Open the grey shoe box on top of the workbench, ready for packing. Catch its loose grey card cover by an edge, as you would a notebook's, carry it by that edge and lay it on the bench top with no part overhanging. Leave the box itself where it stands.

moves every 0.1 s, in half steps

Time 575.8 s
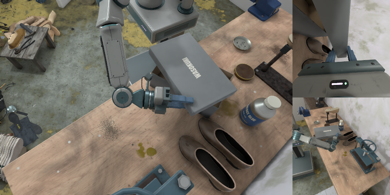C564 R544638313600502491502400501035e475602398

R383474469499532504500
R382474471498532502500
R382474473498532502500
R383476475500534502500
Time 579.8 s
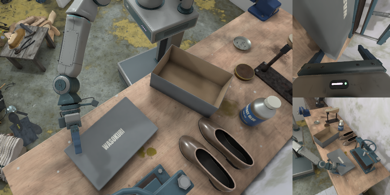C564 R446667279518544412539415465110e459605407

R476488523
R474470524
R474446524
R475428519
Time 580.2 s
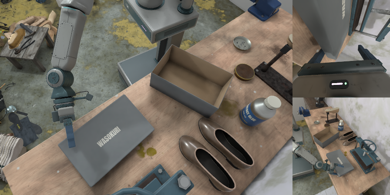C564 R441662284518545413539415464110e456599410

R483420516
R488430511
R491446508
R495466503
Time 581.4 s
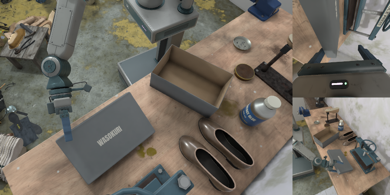C564 R443650285518545413539415464110e459589413

R551552488500500502500
R545554489503500504500
R536552489506500507500
R531550490508500509500
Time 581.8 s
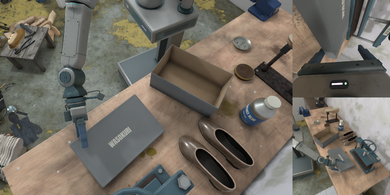C564 R453662282517548414542417462110e459594410

R520542490510500510500
R514534491511500512500
R507522494513500516500
R502514500516500517500
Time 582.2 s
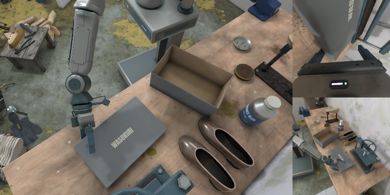C564 R456669281513555417548424457110e467595405

R498506502516500517500
R496504503514500518500
R495508505514500518500
R495508505513500516500
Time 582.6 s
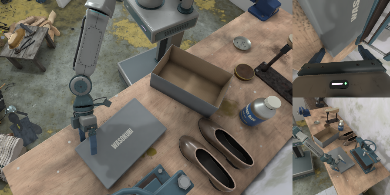C564 R455670281505565424557436449110e477593400

R495506505513500514500
R491504506511500512500
R484500513508500511500
R476490521506500507500
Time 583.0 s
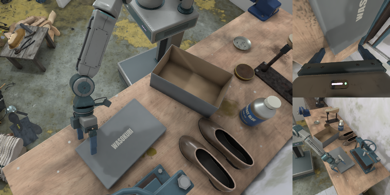C564 R453671283500570429562445445110e483592398

R471464526
R469440529
R474420524
R479420519
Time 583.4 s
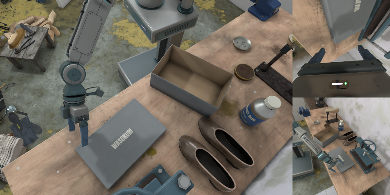C564 R447658288499571429562445444110e482584402

R488434511
R493454506
R498474502
hold
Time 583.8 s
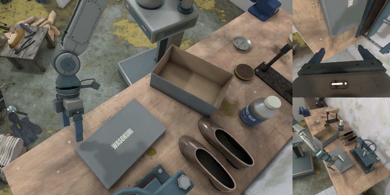C564 R446650290499571430562445444110e483579404

hold
R498500500
hold
hold
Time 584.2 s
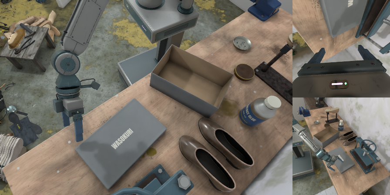C564 R446650290499571430562445444110e483579405

hold
hold
hold
hold
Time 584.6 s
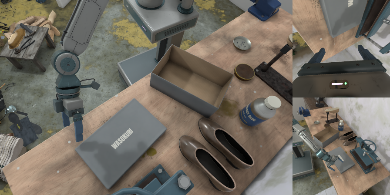C564 R446650290499571430562445444110e483579405

done
